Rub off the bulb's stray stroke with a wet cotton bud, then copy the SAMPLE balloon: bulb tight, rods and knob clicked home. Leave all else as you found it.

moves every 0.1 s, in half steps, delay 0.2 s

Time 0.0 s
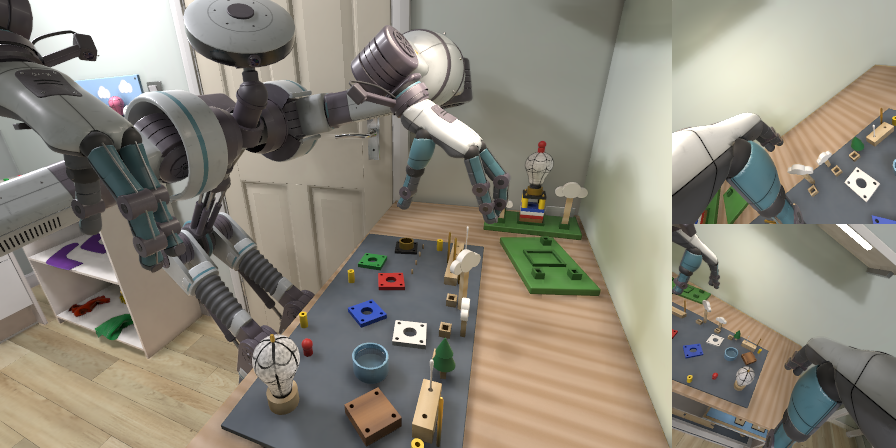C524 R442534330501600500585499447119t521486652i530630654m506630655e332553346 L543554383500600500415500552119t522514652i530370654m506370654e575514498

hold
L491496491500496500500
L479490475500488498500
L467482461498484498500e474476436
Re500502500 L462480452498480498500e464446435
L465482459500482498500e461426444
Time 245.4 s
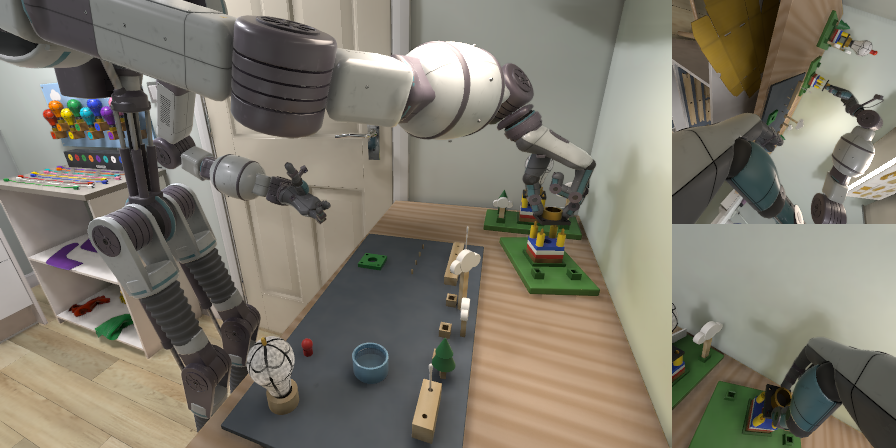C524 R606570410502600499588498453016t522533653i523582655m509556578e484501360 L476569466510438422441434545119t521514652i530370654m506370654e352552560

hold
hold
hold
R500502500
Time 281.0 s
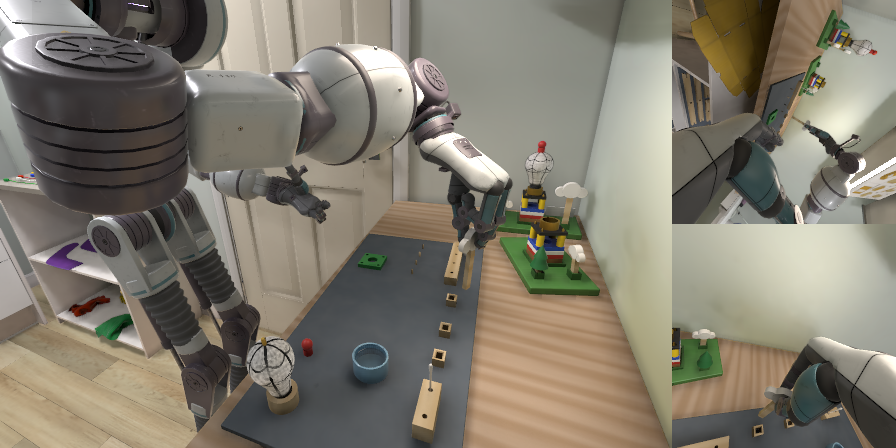C524 R554564378500600500557500418000t521545653i524573655m509555579e454507321 L476568466510438422441434545119t521514652i530370654m506370654e352552560

R580466565500470500500e554476546
R580462565500470498500e552474547
R580464565500468498500e550476549
R582464566502468498500e548476551
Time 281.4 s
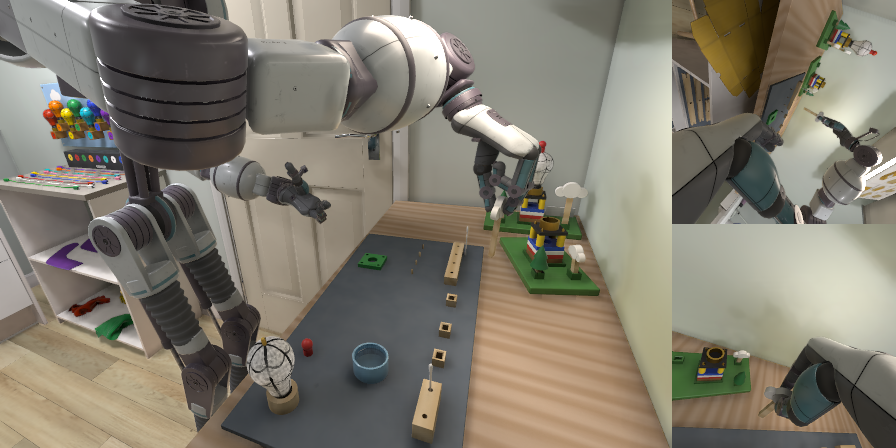C524 R571556392500600499572500431000t521545653i524573655m509555579e465501330 L476568466510438422441434546119t521514652i530370654m506370654e352553560

R582464566502468498500e545474555
R582466566500468498500e545474559
R582470566500468498500e544476563
R582484566502470498500e541482566
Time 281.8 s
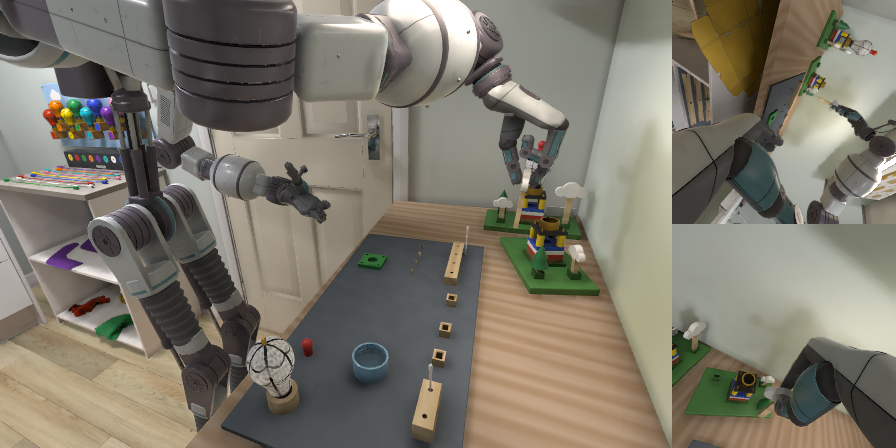C524 R588549405499600500586500449000t521545653i524573655m509555579e476496341 L476568466510438422441434546119t521514652i530370654m506370654e352553560

R582500566502470498500e539490572
R576524563501470496500e532502575
R567556556501474496500e524516574
R553574542500480498500
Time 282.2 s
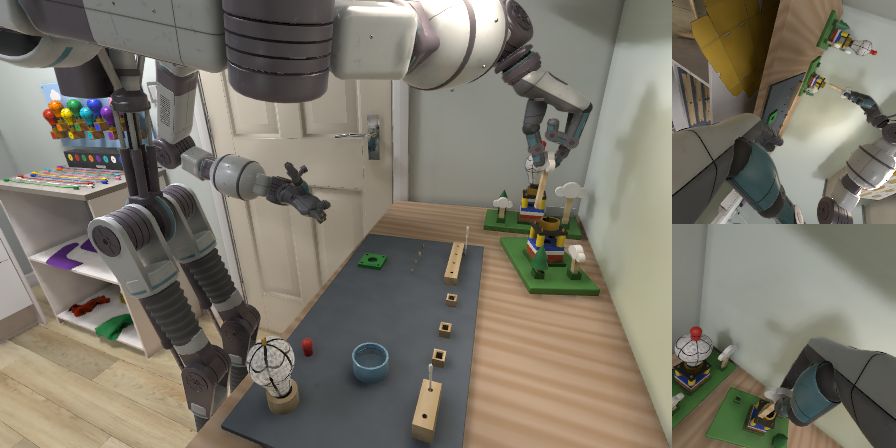C524 R605546419499600500595501469000t521545653i524573655m509555579e485491356 L476568466510438422441434546119t521514652i530370654m506370654e352552560

R536580529500486498500
R522570517501492496500
R509556507
R502536500
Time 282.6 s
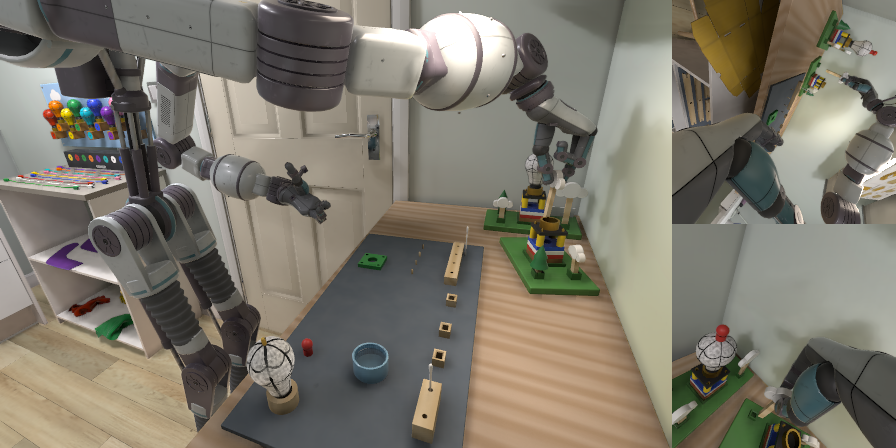C524 R615561427499600499598501482000t521545653i524573655m509555579e490495371 L476568466510438422441434546119t521514652i530370654m506370654e352552560

R498518498
hold
hold
hold
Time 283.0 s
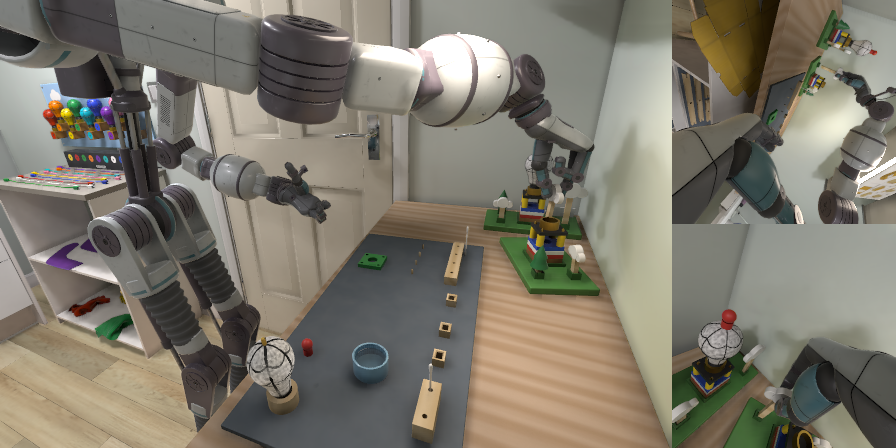C524 R615567427500600499599500483000t521545653i524573655m509555579e489499374 L476568466510438422441434545119t521514652i530370654m506370654e352552560

hold
hold
hold
R498504500501502496500
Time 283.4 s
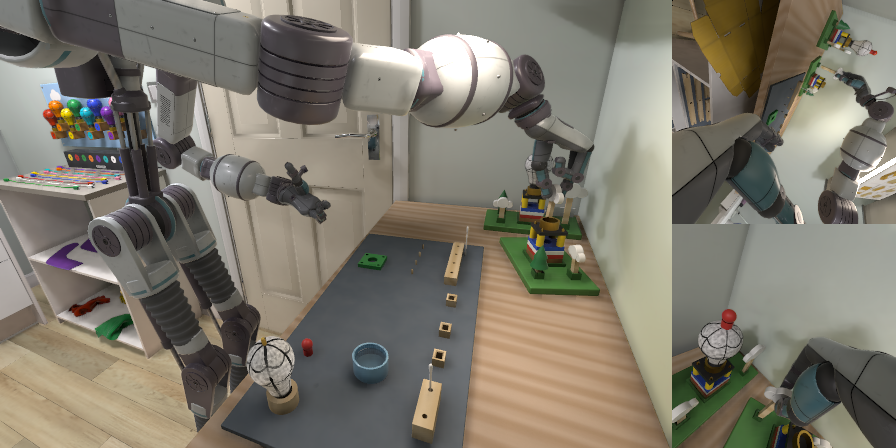C524 R615567427501600499599499483000t521545653i524573655m509555579e489499374 L476568466510438422441434545119t521514652i530370654m506370654e352552560

R498508502499504494500
R498514502499506494500
R498512502499504496500
R498514500
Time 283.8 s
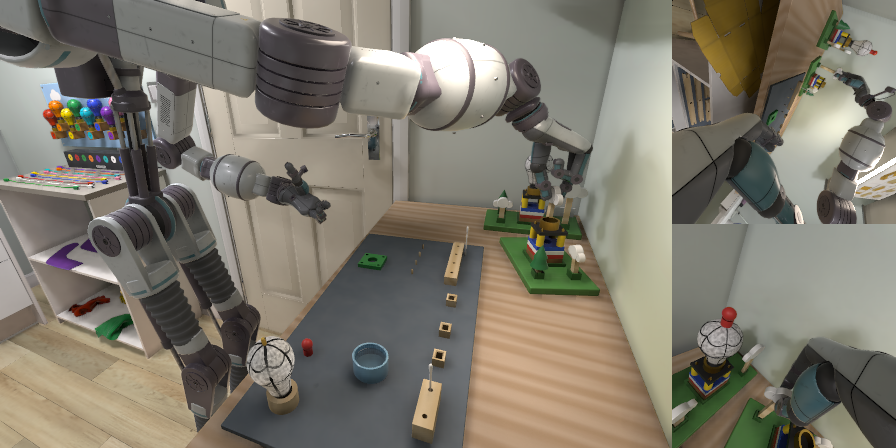C524 R615568427503600499598497481000t521545653i524573655m509555579e489500373 L476569466510438422441433545119t521514652i530370654m506370654e352552560

R500514500
R500512500
R500512500
R500512500e502498502
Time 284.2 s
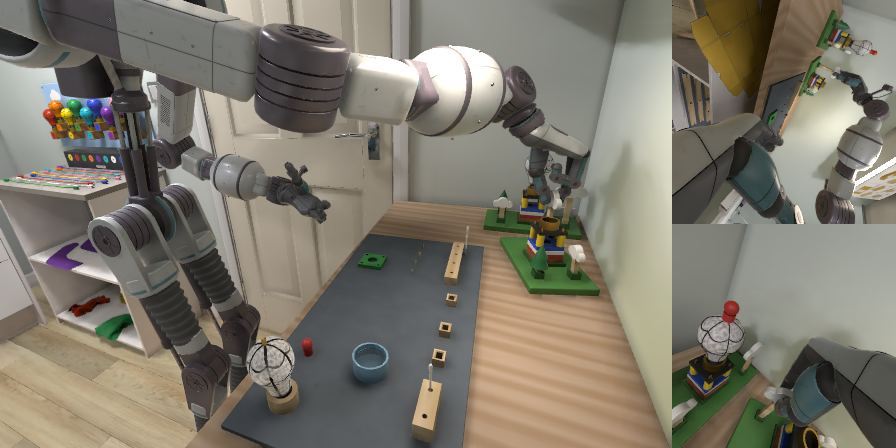C524 R615571427505600499598495480000t521545653i524573655m509555579e488502374 L476568466510438422441434545119t521514652i530370654m506370654e352552560

R500512500
hold
R500502500
hold
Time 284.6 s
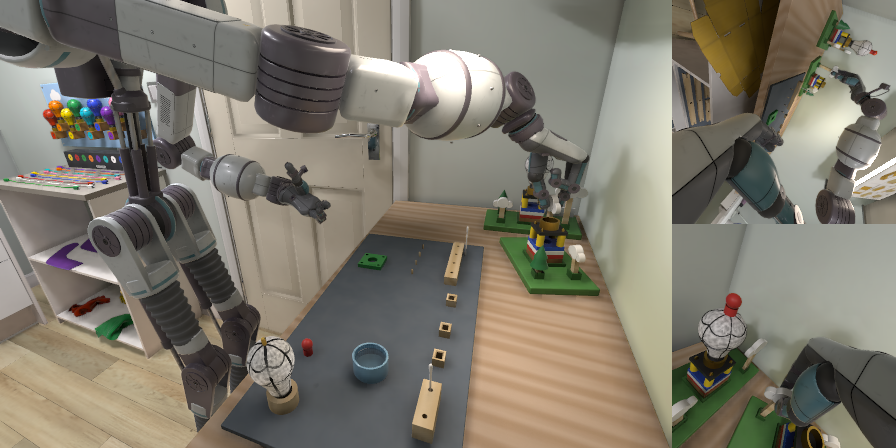C524 R615573427505600499598495480000t521545653i524573655m509555579e488502374 L476568466510438422441434545119t521514652i530370654m506370654e352552560

hold
R500500500t501504499i500496499
Rt500499500i500499500
Ri500501500
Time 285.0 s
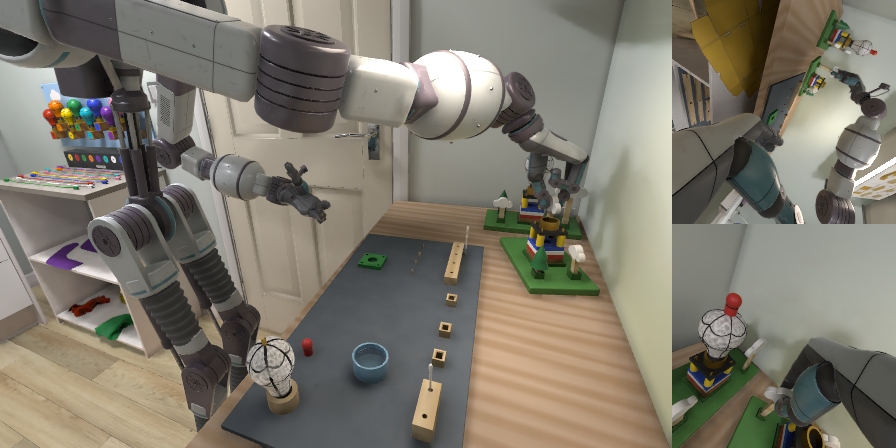C524 R615573427505600499598495480000t521545653i524573655m509555579e488502374 L476568466510438422441434545119t521514652i530370654m506370654e352552560

Rt500499500
R500498500i500501500
Rt500499500i500501500
Rt500495500i499505500m500500501
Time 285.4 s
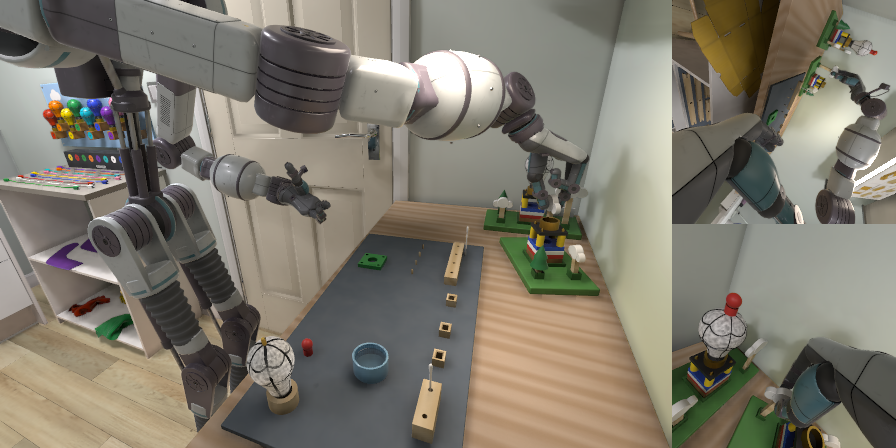C524 R615573427505600499598495480001t521543653i524574655m509555579e488502374 L476568466510438422441434545119t521514652i530370654m506370654e352552560

Rt500494500i499506500m500498504
Rt501495500i500504500m500499509
R500498500i500501500m500500506
R500484500m500500504
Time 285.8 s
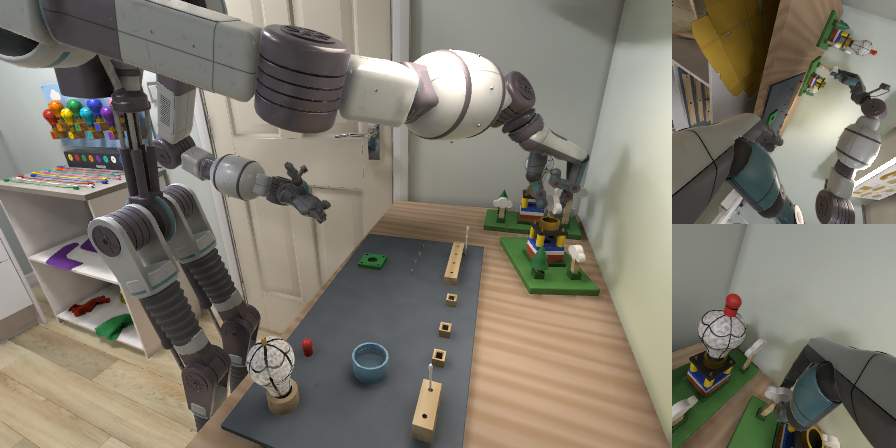C524 R615573427505600499598495480007t520539653i523579655m509554582e488502374 L476568466510438422441434545119t521514652i530370654m506370654e352552560

R500466500m500500503
R500454500
R498458500m500500503
R494470503m500500503
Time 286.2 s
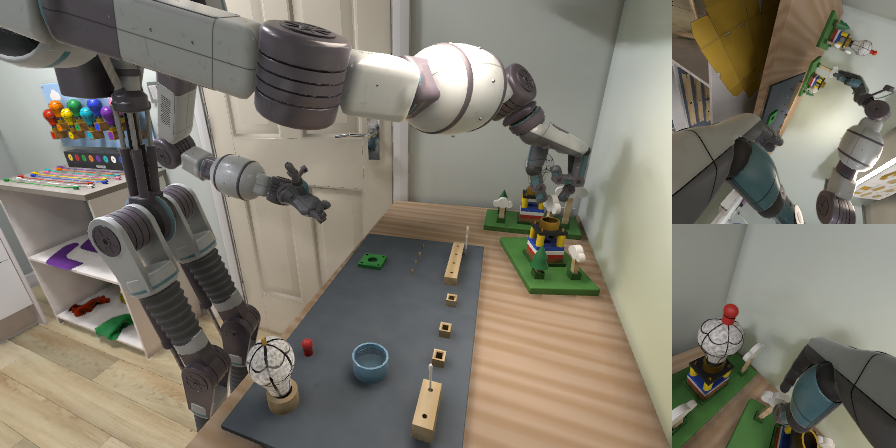C524 R615568427505600499598495480008t521537653i523580655m509553588e488501373 L476568466510438422441434546119t521514652i530370654m506370654e352552560

R491484505
R493494505m500501502
hold
hold
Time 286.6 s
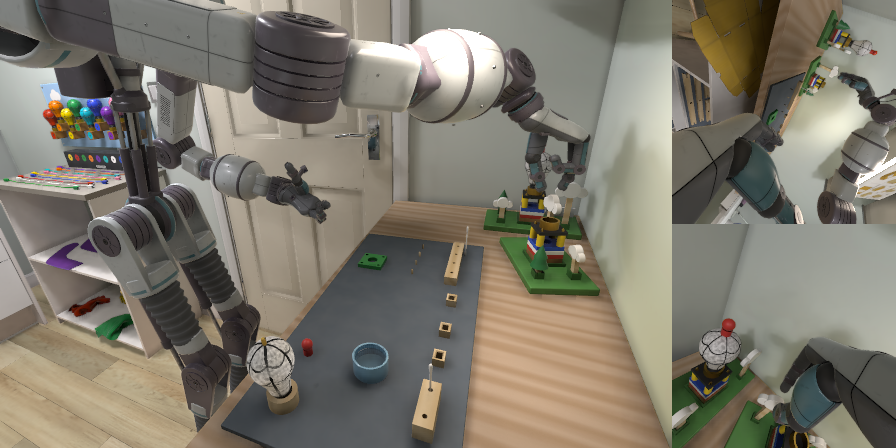C524 R614563428505600499598495480008t521537653i523580655m509553592e489499371 L476568466510438422441434545119t521514652i530370654m506370654e352552560

hold
hold
hold
Rt500492502i500510502m499500509
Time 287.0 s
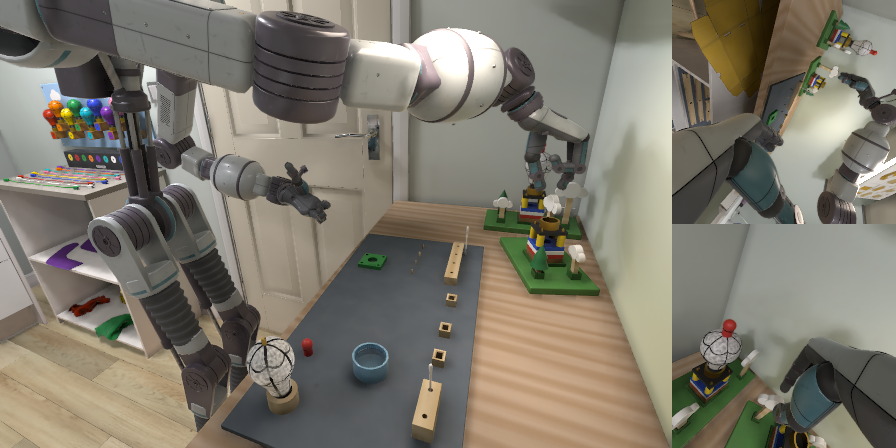C524 R614562428505600499598495480009t521537653i523579655m509554592e489499371 L476568466510438422441434545119t521514652i530370654m506370654e352552560

Rt499476503i502526503m498509532
Rt500464501i506538501m497538554
Rt501462498i506538496m500562549
Rt501471495i508524495m502560527
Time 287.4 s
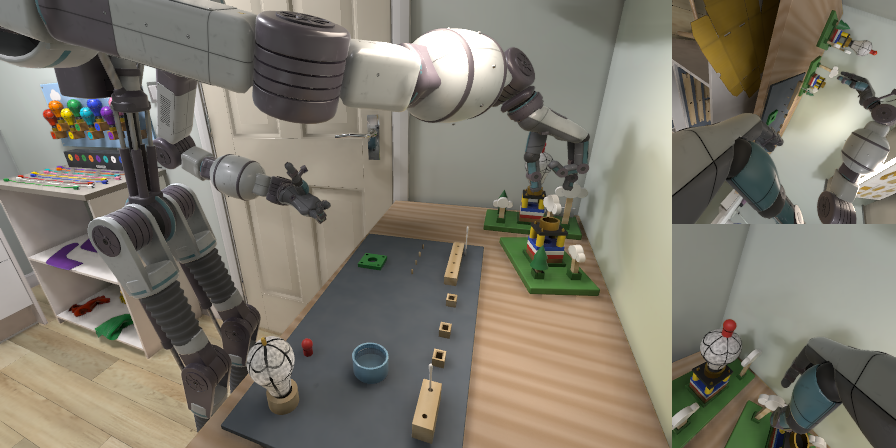C524 R614562428505600499598495480035t521522656i524598658m508557615e489499371 L476568466510438422441434545119t521514652i530370654m506370654e352552560

Rm503540507
Rm502520500
hold
Rt500499500i501506498
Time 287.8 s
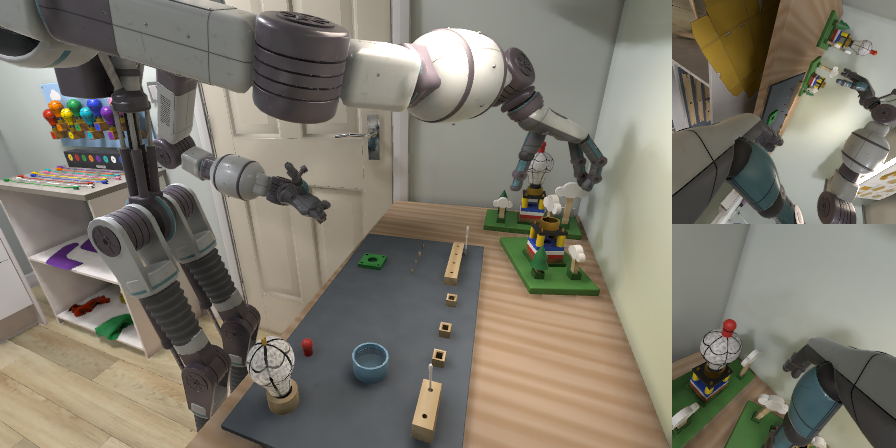C524 R614562428505600499598495480116t522488652i532624655m509625655e489499371 L476568466510438422441434545119t521514652i530370654m506370654e352552560

Rm500501500
hold
hold
hold
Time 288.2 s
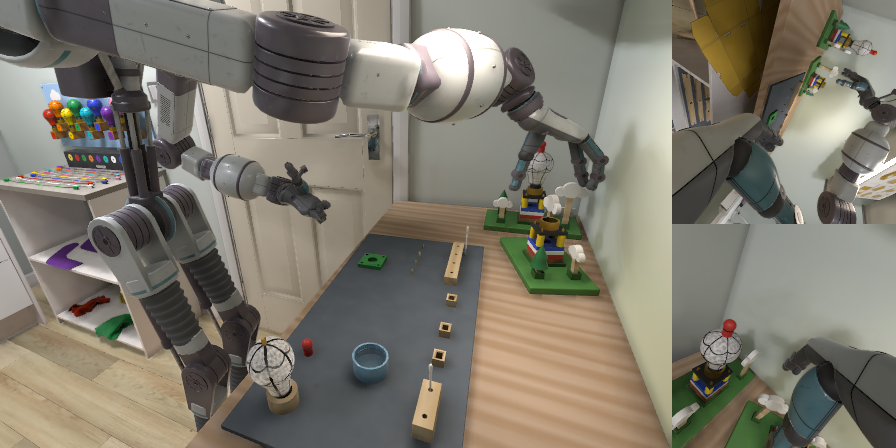C524 R614562428505600499598495480119t522486652i533626655m509630654e489499371 L476568466510438422441434545119t521514652i530370654m506370654e352552560

hold
hold
hold
hold
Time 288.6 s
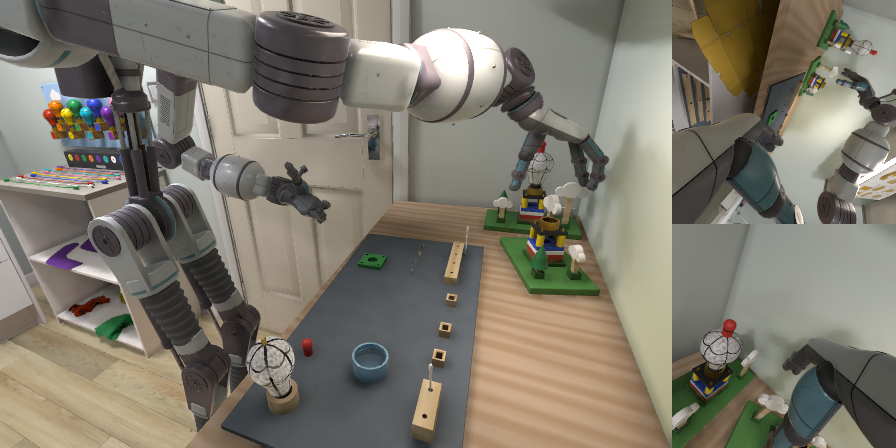C524 R614562428505600499598495480119t522486652i533627655m509630654e489499371 L476568466510438422441434545119t521514652i530370654m506370654e352552560

hold
hold
hold
R480496485t500505501i500501499m500499500
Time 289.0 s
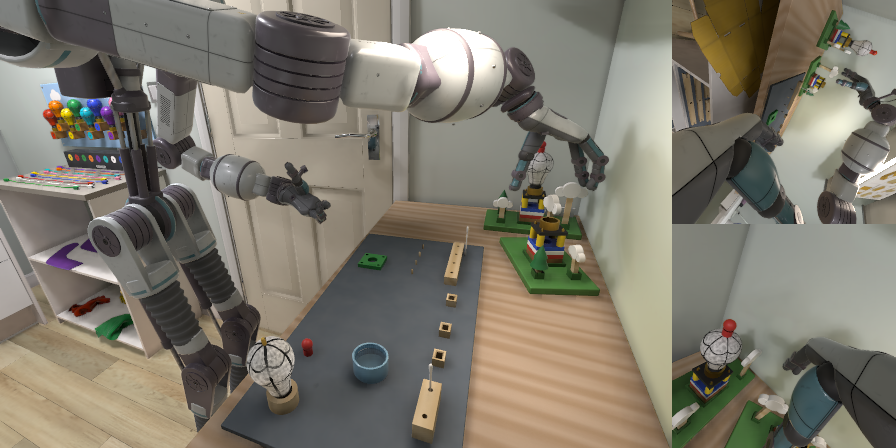C524 R614562428505600499598495480119t522486652i533627655m509630654e489499371 L476568466510438422441434545119t521514652i530370654m506370654e352552560

R458494470t500510502i500497500m500495500e479500435
R434494453t500512501i500494499m500492500e464504408
R421494445502498498500t500512501i501494499m500490501e454508397
R412496438t500511500i501495498m500489500e442510393
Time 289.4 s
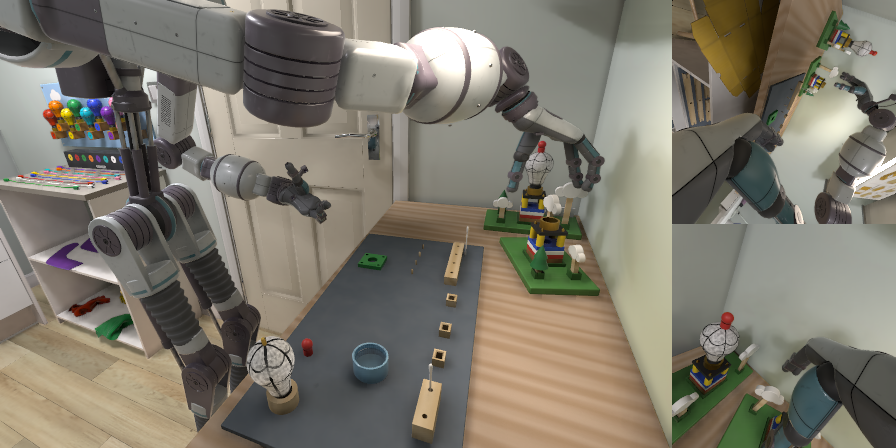C524 R608562424505600498598495480110t522493653i533621656m509627654e487499364 L476569466510438422441433546119t521514652i530370654m506370654e352552560

R410500437502498500500t499510500i500494499m500489500e437508397
R408502437502496502500t500505500i500492500m500489500e435506402
R408504437t500504500i500495500m500495500e432504406
R408500435502498502500i500495500m500495500e429502412
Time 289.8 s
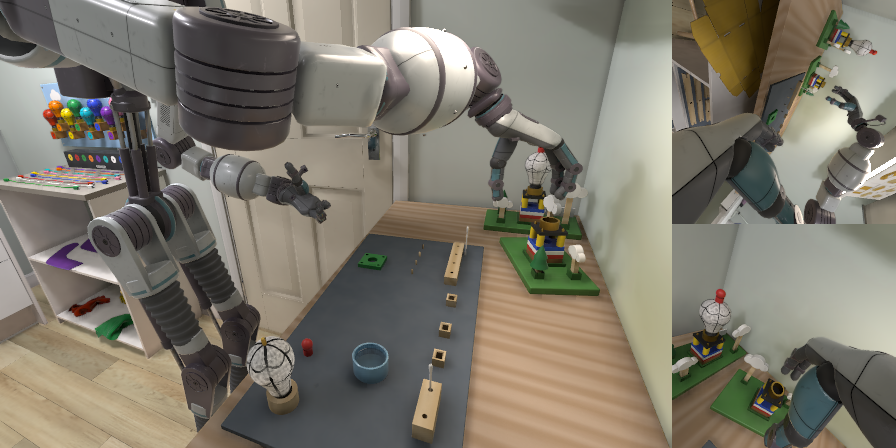C524 R590561412507600499598493481086t521507653i534614654m509614654e475501343 L476568466510438422441434545119t521514652i530370654m506370654e352552560

R408502437502498500500t500501500i500499500m500499500e425500415
R408502437t500505500i500497500m500497500e422496419
R408502437t500501500e419492424
R410500435502498502500t500502500e417490428
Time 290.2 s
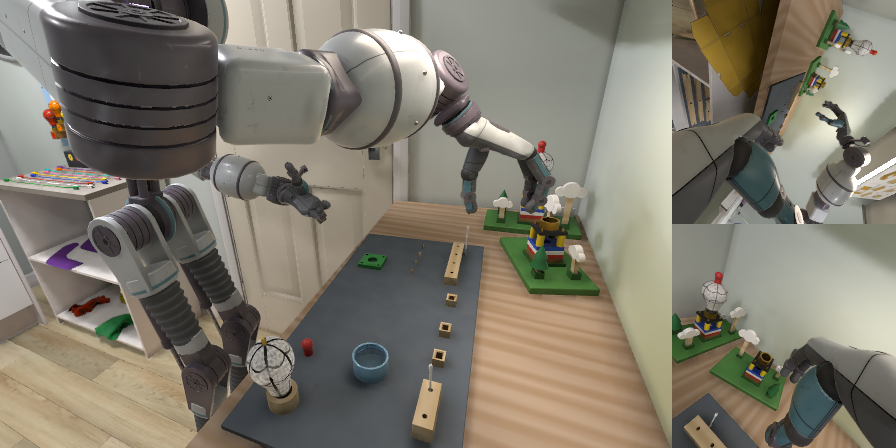C524 R571561399508600500598492483079t522509653i534609655m509608655e460502324 L476568466510438422441433545119t521514652i530370654m506370654e352552560

R410500435t500498500e413488430
R408502437502498500500e408486433
R408502437502498500500e406482437
R408500437
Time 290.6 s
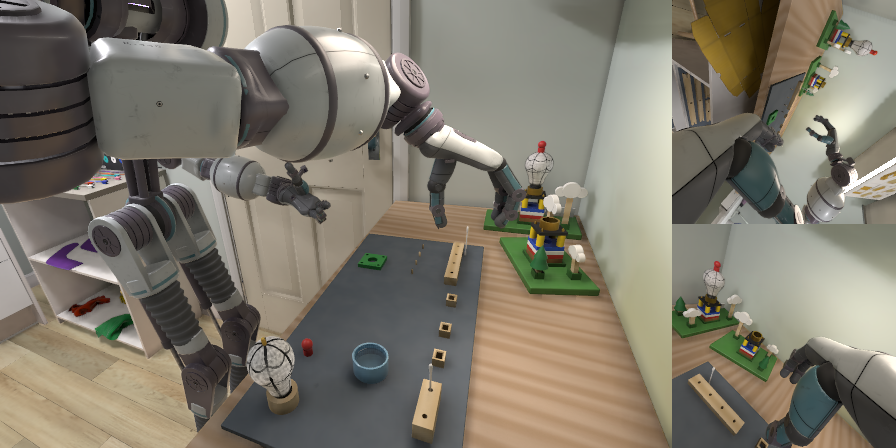C524 R553562386508600501598492484075t522511653i534607655m509607655e443500309 L476569466510438422441433545119t521514652i530370654m506370654e352552560

R408502437500498502500
R410500437500496500500
R410502437
R410502437502498500500e395460459
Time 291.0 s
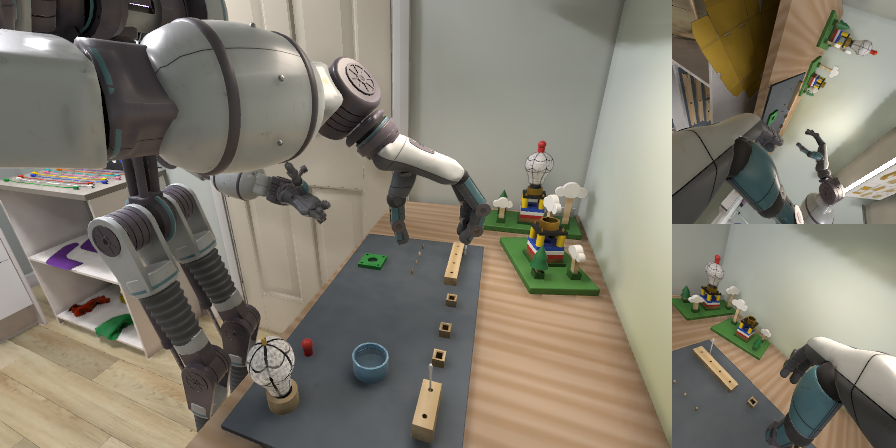C524 R534562373509600501599492485076t522510653i534607655m509607655e423496297 L476568466510438422441434545119t521514652i530370654m506370654e352552560

R410502437e392454463
R410500435502498500500e389452469
R410502437502498500500e388452475
R410502437502498500500
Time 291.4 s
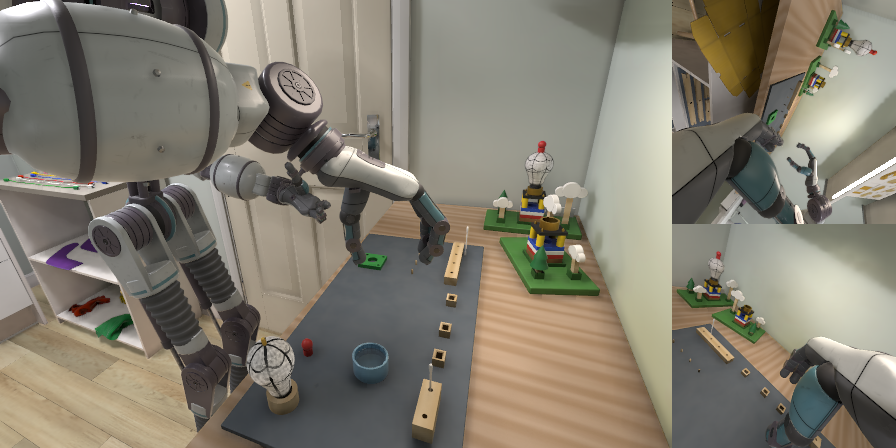C524 R515562360510600502599491487076t522510653i534607655m509607655e400489288 L476568466510438422441434545119t521514652i530370654m506370654e352552560

R412498438502498500500
R412500438502498500500
R411502439
R410502437502498500500
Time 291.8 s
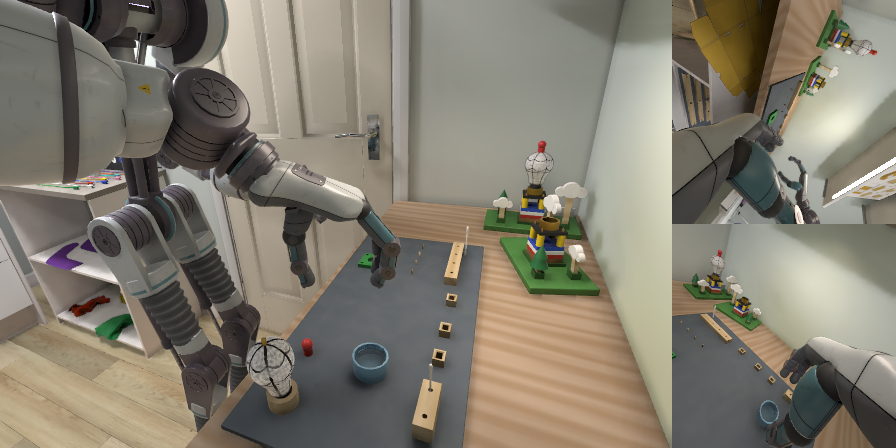C524 R496562347510599503599490488076t522510653i534607655m509607655e377478284 L476568466510438422441434545119t521514652i530370654m506370654e352552560

R413502440
R428512448
R449524463
R472534480
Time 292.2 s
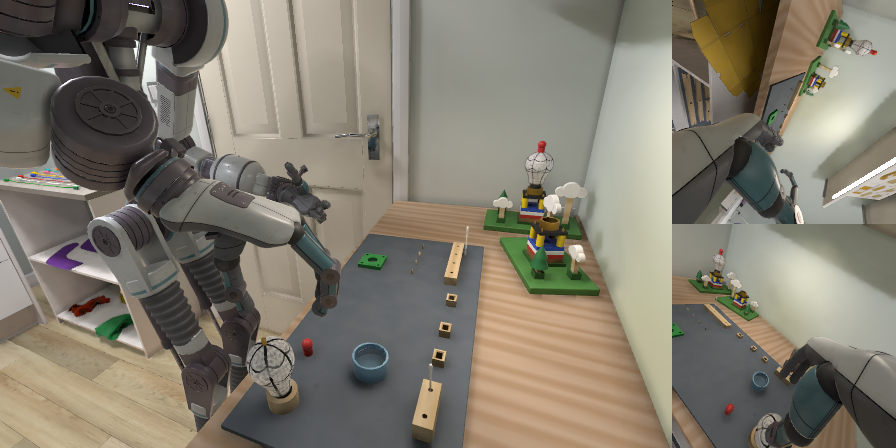C524 R477562334511599504599490489076t522510653i534607655m509607655e355465286 L476568466510438422441434545119t521514652i530370654m506370654e352552560

R491534493500500500500
R500522498
hold
hold
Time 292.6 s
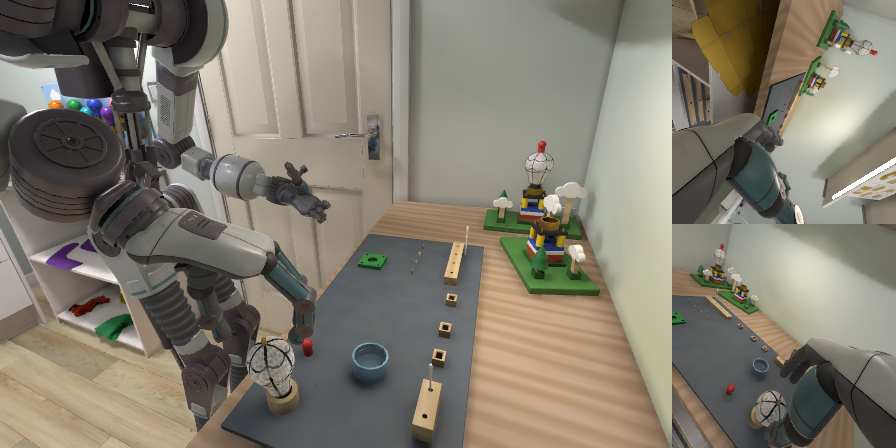C524 R472569331511599504599490490076t522510653i534607655m509607655e350461287 L476569466510438422441433545119t521514652i530370654m506370654e352552560

hold
hold
hold
R504520501
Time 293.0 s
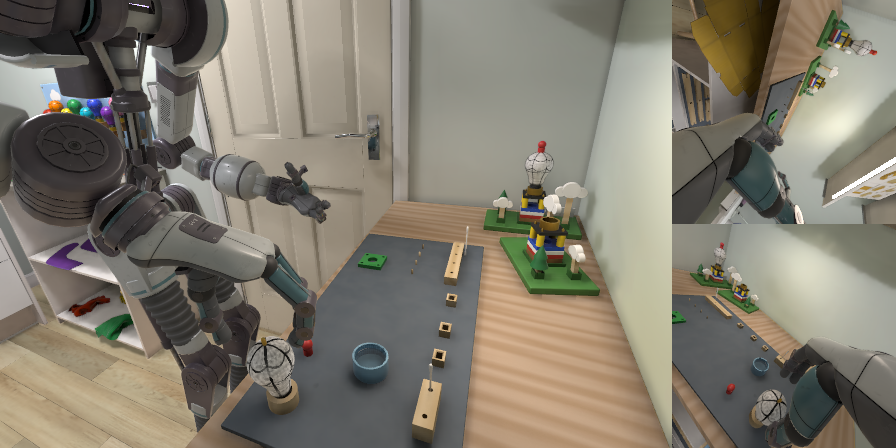C524 R472569331511599504599490490076t522510653i534607655m509607655e350461287 L476568466510438422441434546119t521514652i530370654m506370654e352552560

R506538503500498500500
R506546503
R508542501
R506536503
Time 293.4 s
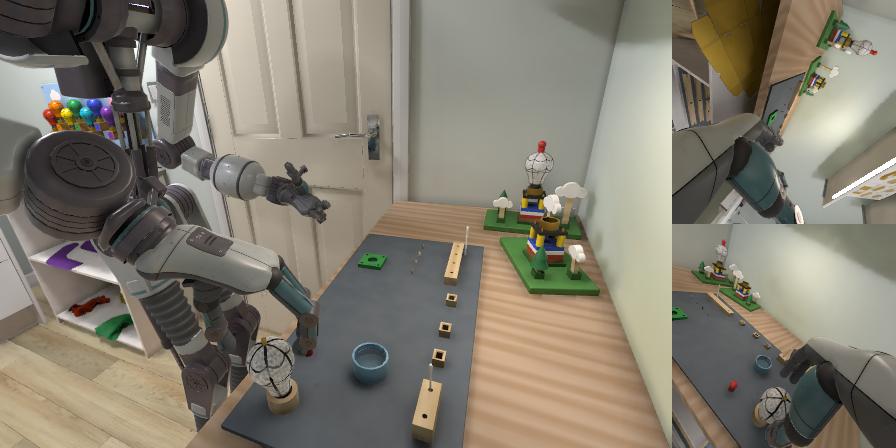C524 R473574331510599504599490490076t522510653i534607655m509607655e353464286 L476569466510438422441433545119t521514652i530370654m506370654e352552560

R502530500
R502516500
R500506500
hold
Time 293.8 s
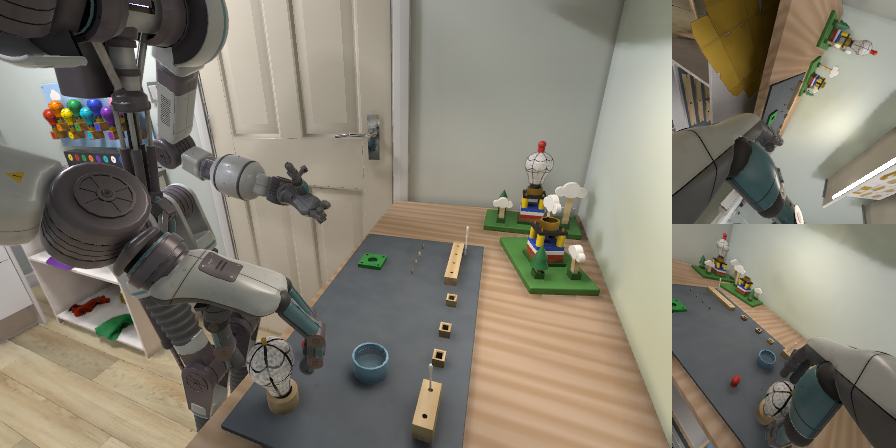C524 R474581331510599504599490491076t522510653i534607655m509607655e356468286 L476568466510438422441434545119t521514652i530370654m506370654e352552560

hold
Rt500501500i500498500m500498500
Rt500504500i500495500m500495500
Ri500495500m500495500
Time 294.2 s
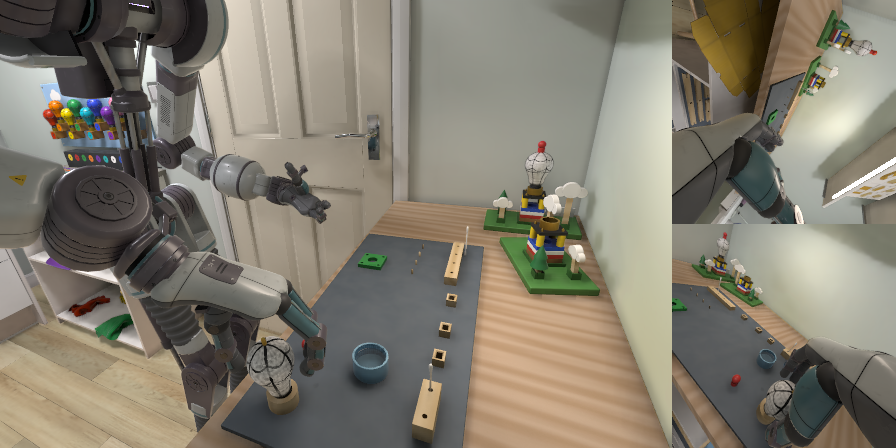C524 R474581331511599504599490491076t522510653i534607655m509607655e357468285 L476568466510438422441434545119t521514652i530370654m506370654e352552560

Rt500504500i500495500m500495500
Rt500504500i500495500m500495500
Rt500504500i500495500m500495500
Rt500504500i500495500m500495500
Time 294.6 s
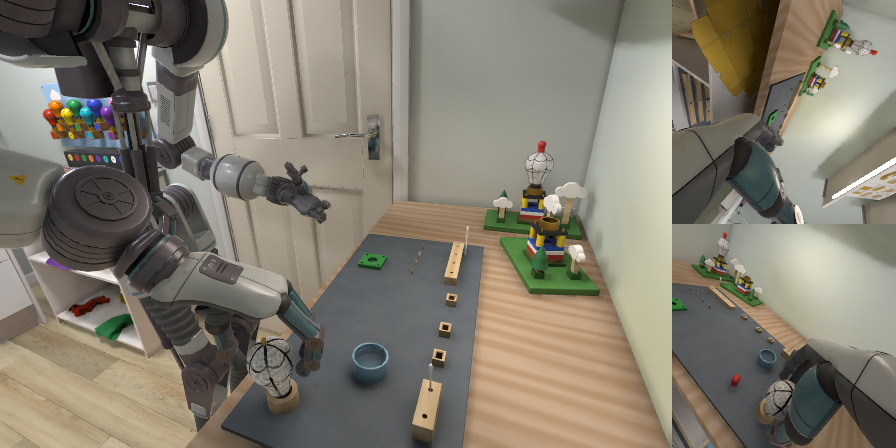C524 R474581331510599504599490491066t522514653i534601655m509601655e357468285 L476568466510438422441434545119t521514652i530370654m506370654e352552560

Rt500504500i500495500m500495500
Rt500504500i500495500m500495500
Rt500499500i500495500m500499500
Rt500501500i500499500m500499500
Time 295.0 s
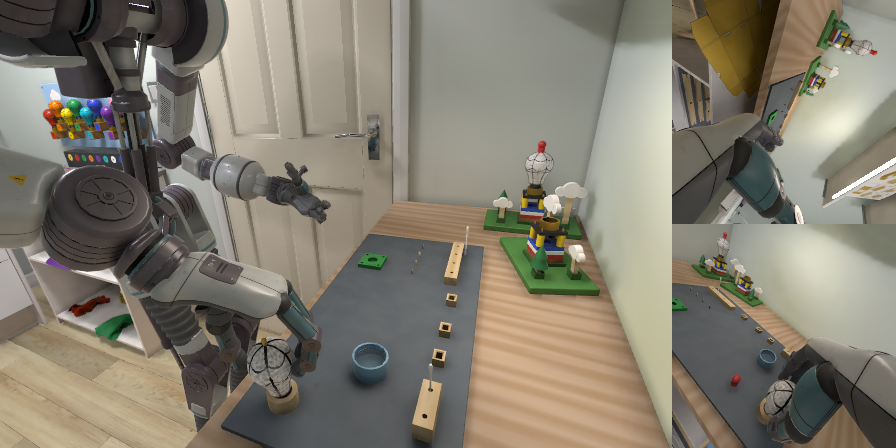C524 R474581331510599504599490491056t522518653i534594655m509595655e357468285 L476568466510438422441434545119t521514652i530370654m506370654e352552560

Rt500507499i500499500m500497499
Rt500512499i500497500m500495499
Rt500513498i499495499m500494498
Rt500513499i499493499m500492499
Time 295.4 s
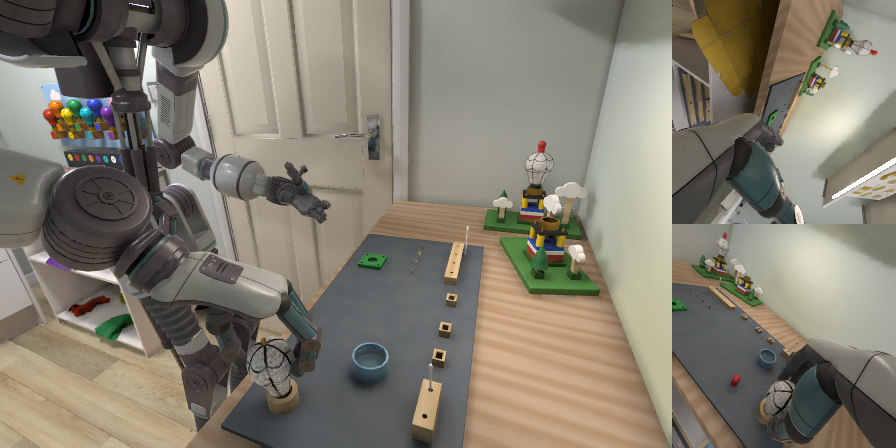C524 R474581331511599504599490491054t522519653i534593655m509594655e357468285 L476568466510438422441434545119t521514652i530370654m506370654e352552560

hold
hold
R498482500m500493498
R496466499
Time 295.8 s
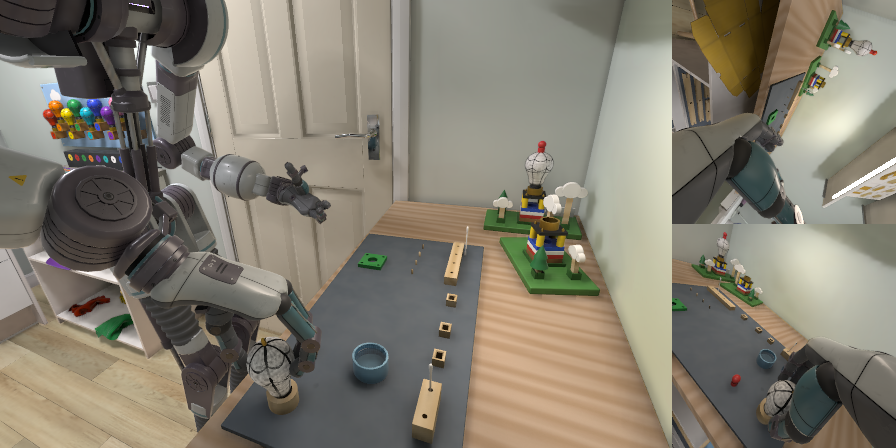C524 R474581331511599504599490491053t522519653i534592655m509593655e357468285 L476568466510438422441434545119t521514652i530370654m506370654e352552560

R496454499
R496456499
R498462498
R500474500
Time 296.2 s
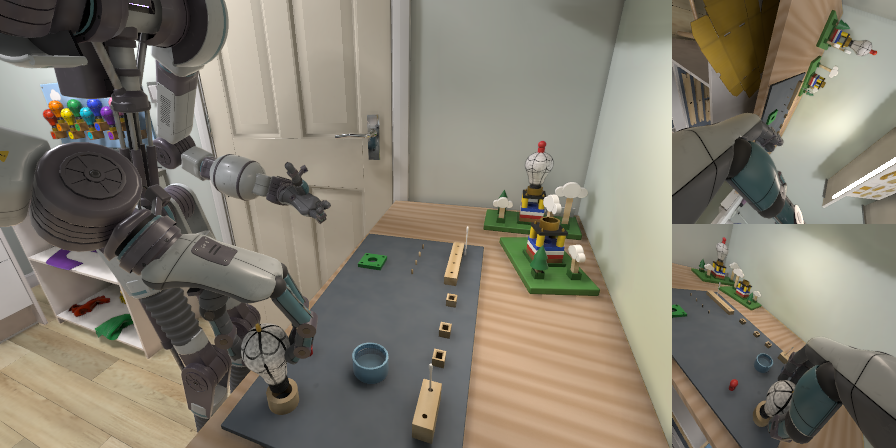C524 R473574331511599504599490490053t521519654i534592655m509593655e354465286 L476568466510438422441434546119t521514652i530370654m506370654e352553560

R500486500
hold
hold
hold
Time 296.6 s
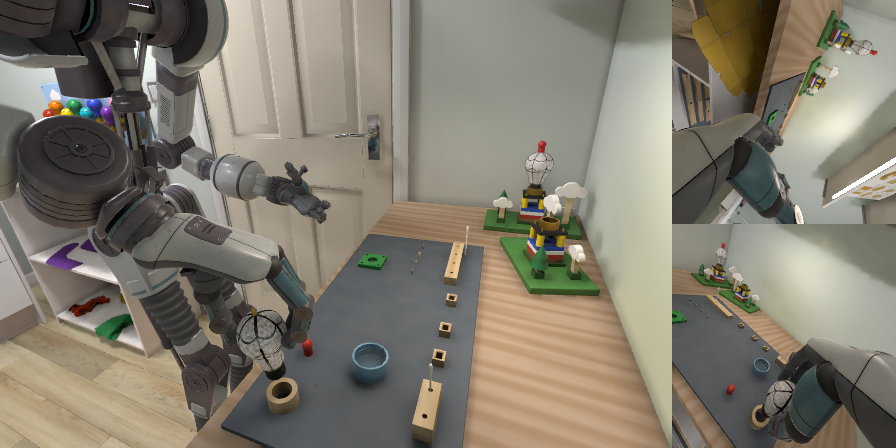C524 R473570331511599504599490490053t521519654i534592655m509593655e351462286 L476568466510438422441434545119t521514652i530370654m506370654e352552560

hold
R522496513500494500500
R547492529500488500500
R573488542498482502500
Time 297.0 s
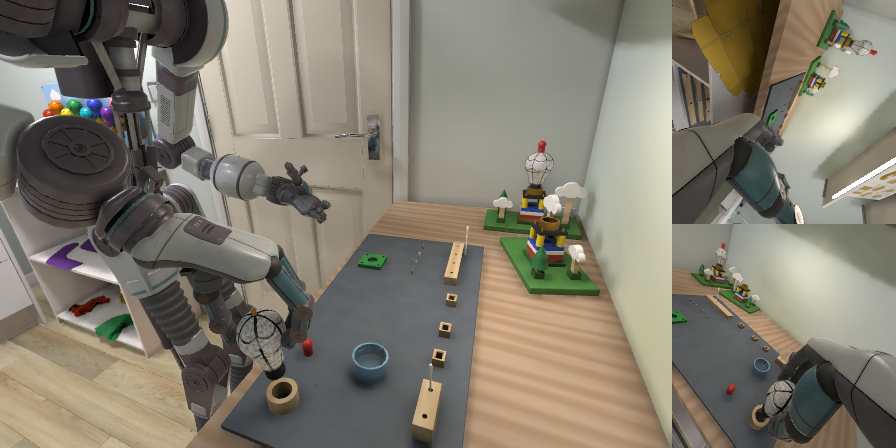C524 R473570331510599504599490491053t521519654i534592655m509593655e351462286 L476568466510438422441434546119t521514652i530370654m506370654e352552560

R586486550498480502500
R595484557498476502500e590548492
R595484557498476500500
R597480558498476500500
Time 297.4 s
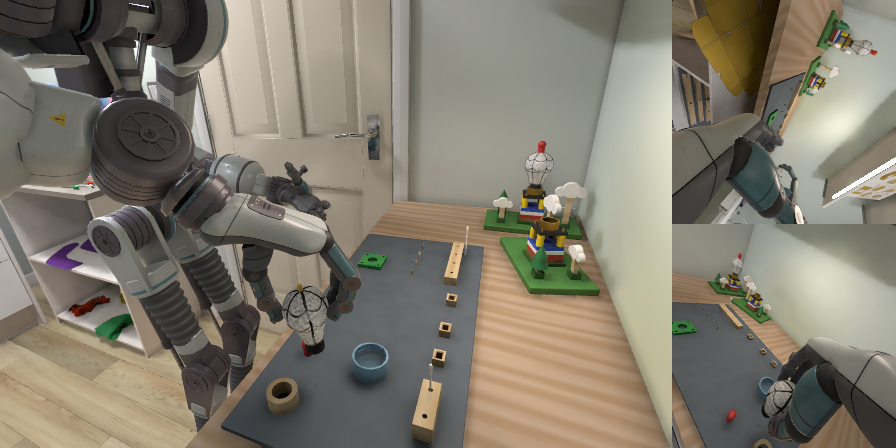C524 R489567340509600504600491504053t521519654i534592655m509593655e362471285 L476568466510438422441434545119t521514652i530370654m506370654e352552560

R595486559498476502500t502513498
R597482560498474500500
R597482558498476500500
R597482558498476500500
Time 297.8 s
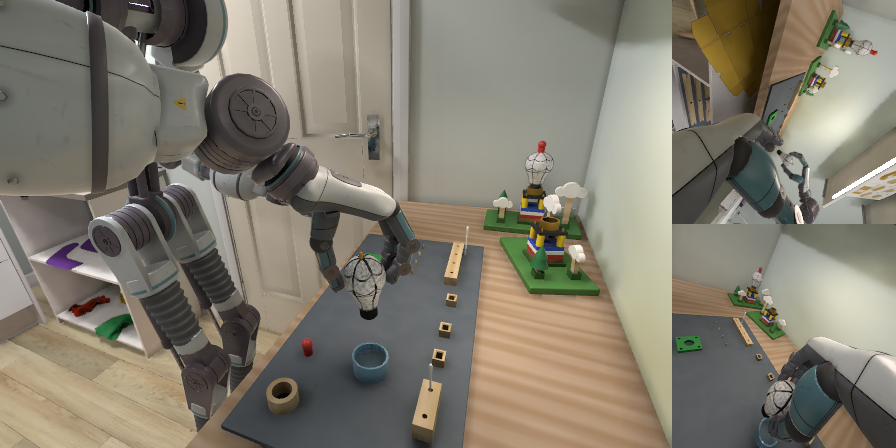C524 R509564352507600504597492522053t522519653i534592655m509593655e383479285 L476568466510438422441434546119t521514652i530370654m506370654e352552560

R597484558498476500500e612512523
R595484559498476500500
R597482560498476500500
R597482558498476500500
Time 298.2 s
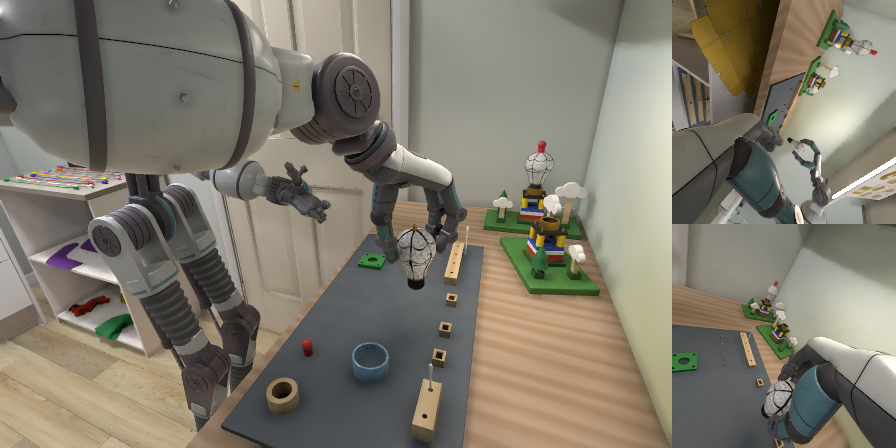C524 R529560364506600504592493539053t523519653i534592655m509593655e406484289 L476569466510438422441434545119t521514652i530370654m506370654e352552560

R597484558498476500500
R595484557498476500500
R597482560498476500500t500513498
R595482559498476500500e602498564
